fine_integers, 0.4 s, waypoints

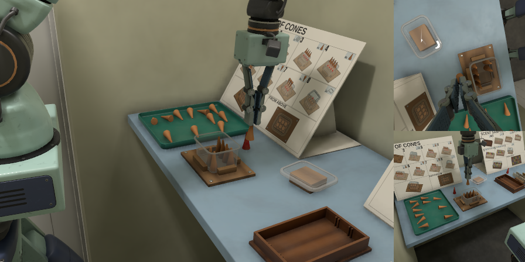R 507 103 121, -7 -1 -100, -99 -8 7, 5. Camera 128 -667 476, 28 86 -42, 95 -31 0
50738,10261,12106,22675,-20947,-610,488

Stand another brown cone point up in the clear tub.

42667,12874,12987,22450,-20376,-1367,539
